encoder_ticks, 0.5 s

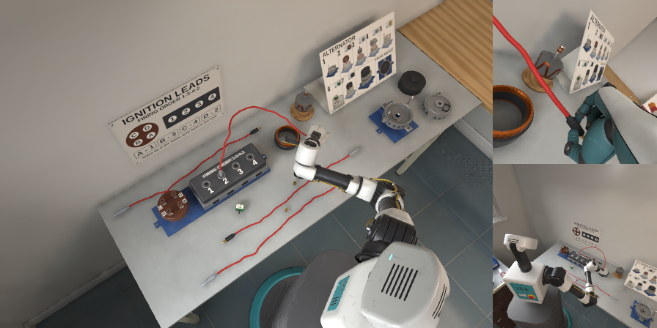R joints -8 43 103 -10 -97 92, 332 -571 111, -1 -26 -97, 5 -97 26, 0, tips 18 34 106, 19 53 108, 7 45 62, -10 43 55, -22 42 50. Torso joints 450. Base. Camera 227 175 1374, 21 -37 -90, -88 -48 -1
1958,2537,3224,1939,946,3092,0,18,34,106,19,53,108,7,45,62,-10,43,55,-22,42,50,450,0,0,2048

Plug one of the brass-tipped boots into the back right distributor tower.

1932,2447,3321,1812,893,3255,0,18,44,100,23,36,95,7,45,62,-10,43,55,-21,41,50,450,0,0,2048
